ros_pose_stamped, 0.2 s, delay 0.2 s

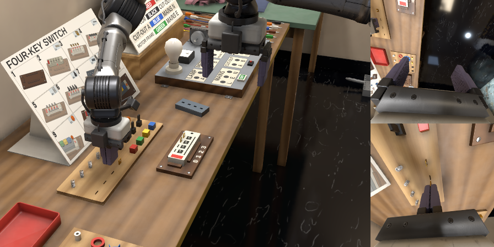R 467 -331 867, 0 0 -100, 0 100 0, 1. L 477 -39 1141, 0 0 -100, 0 100 0, 94. Base. Camera 1263 150 1528, -80 -29 -53, -35 94 0
right_pose: {position: {x: 0.4670, y: -0.3313, z: 0.8669}, orientation: {x: 0.001, y: -1.000, z: 0.001, w: 0.002}}
right_gripper: {position: 0.0007}
left_pose: {position: {x: 0.4771, y: -0.0392, z: 1.1413}, orientation: {x: 0.000, y: -1.000, z: 0.000, w: 0.000}}
left_gripper: {position: 0.0940}
base: {forward: 0.0000, left: 0.0000, turn_left: 0.000}

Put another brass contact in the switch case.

right_pose: {position: {x: 0.4219, y: -0.2907, z: 0.8835}, orientation: {x: 0.001, y: -1.000, z: 0.001, w: 0.003}}
right_gripper: {position: 0.0000}
left_pose: {position: {x: 0.4768, y: -0.0392, z: 1.1412}, orientation: {x: 0.000, y: -1.000, z: 0.000, w: 0.000}}
base: {forward: -0.0001, left: 0.0000, turn_left: 0.000}
